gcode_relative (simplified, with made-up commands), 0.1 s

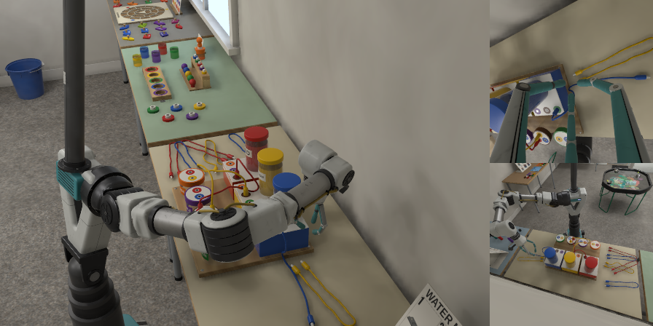R 540 -433 182, 16 20 -97, -92 -33 -22, 28, tips 0 -20 199, 18 10 199, -18 10 199. Base. Camera -390 -1326 1224, 52 66 -54, 78 -63 -3

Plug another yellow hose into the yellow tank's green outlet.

G91 G1 X-1.4 Y-0.6 Z-17.1 A0.6 B-1.7 C7.9 S28.0
